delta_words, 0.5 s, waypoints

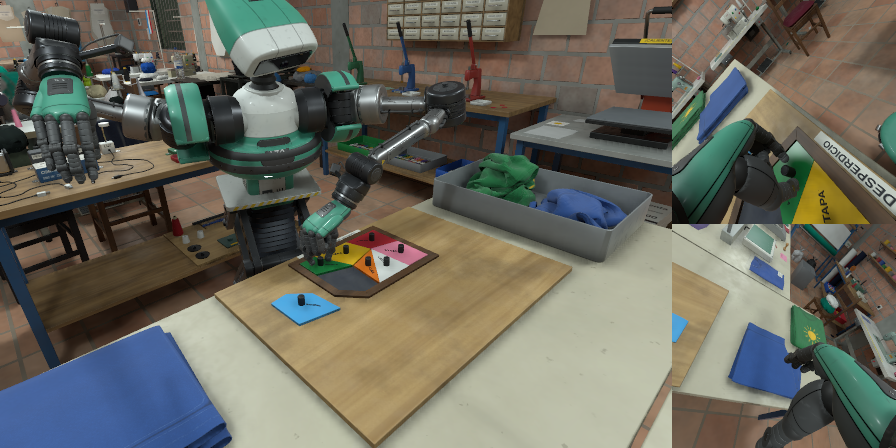R -406 197 650, 0 100 0, 38 0 -92, 96, tips 15 -12 123, 21 106 124, 4 106 125, -13 107 122, -28 104 102. L -52 476 792, -1 100 -4, 89 3 45, 13, tips 15 -27 124, 15 -66 125, 7 -45 65, -10 -40 58, -22 -41 53. Camera 511, -1 44 90, 100 3 0

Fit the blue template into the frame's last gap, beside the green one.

R right 0 L up 19 open 1t500501500i500499500m500502507r500500505l501502506
